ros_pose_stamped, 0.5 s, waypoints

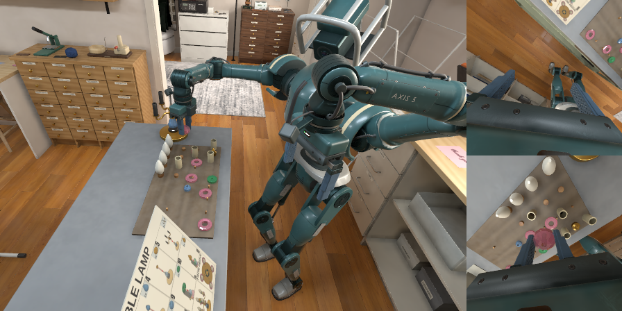R 481 -227 186, 0 0 -100, -77 -63 0, 36. L 370 348 402, 0 0 -100, 0 -100 0, 110. Base. Camera 688 653 763, -34 -71 -62, -92 40 5
right_pose: {position: {x: 0.4813, y: -0.2271, z: 0.1863}, orientation: {x: -0.904, y: 0.428, z: 0.000, w: 0.002}}
right_gripper: {position: 0.0362}
left_pose: {position: {x: 0.3700, y: 0.3483, z: 0.4015}, orientation: {x: 1.000, y: 0.001, z: 0.000, w: 0.000}}
left_gripper: {position: 0.1100}
base: {forward: 0.0000, left: 0.0000, turn_left: 0.000}

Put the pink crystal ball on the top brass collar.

right_pose: {position: {x: 0.4694, y: -0.4041, z: 0.2536}, orientation: {x: -0.967, y: 0.255, z: 0.000, w: 0.003}}
right_gripper: {position: 0.0011}
base: {forward: 0.0000, left: 0.0001, turn_left: 0.000}
